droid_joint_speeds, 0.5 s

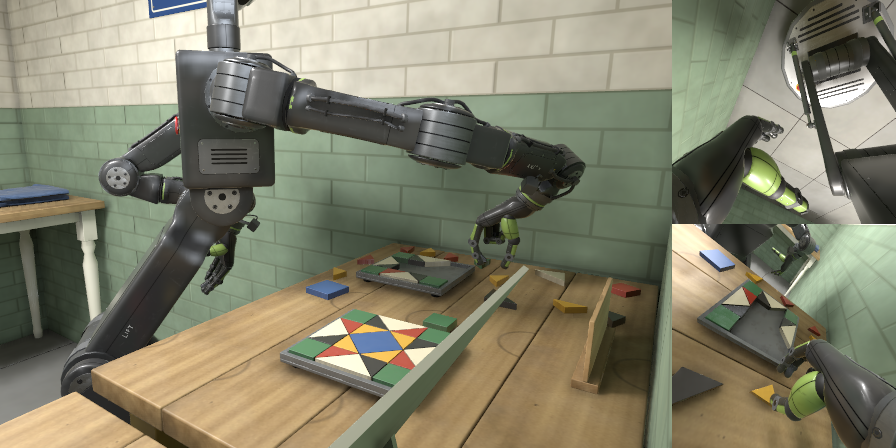R joints 77 30 -88 47 120 -91 -110, 525 -210 865, 0 0 -100, -57 82 0, 33, tips 15 23 124, 23 71 126, 7 70 125, -10 40 66, -21 40 59. L joints -60 3 -2 141 0 -108 26, -62 192 755, -86 -22 -46, -38 -32 87, 96, tips 15 12 123, 21 -106 124, 4 -106 125, -13 -107 122, -28 -104 102. Torso joints 422. Base. Camera -24 -1025 1135, 25 94 -21, 97 -26 0

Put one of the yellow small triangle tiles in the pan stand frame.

[-0.01, -0.01, 0.01, -0.07, 0.00, 0.01, 0.00, 0.66, 0.000, 0.000, 0.000, 0.000, 0.000, 0.000, 0.000, 0.000, 0.000, 0.000, 0.000, 0.000, 0.000, 0.000, 0.000, 0.00, 0.00, 0.00, 0.00, 0.00, 0.00, 0.00, 0.00, 0.000, 0.000, 0.000, 0.000, 0.000, 0.000, 0.000, 0.000, 0.000, 0.000, 0.000, 0.000, 0.000, 0.000, 0.000, 0.000, 0.000, 0.000, 0.000]
